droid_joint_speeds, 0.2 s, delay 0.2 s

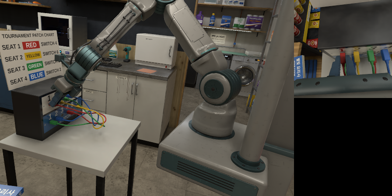R joints 11 40 50 115 -100 32 -83, 586 251 145, 57 18 -80, 26 -97 -3, 13. Torso joints 544. Base. Camera -45 743 453, 43 -84 -33, -87 -48 10

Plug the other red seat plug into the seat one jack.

[0.01, 0.01, 0.00, -0.11, 0.37, -0.05, -0.37, 1.00, 0.000, 0.000, 0.000, 0.00]
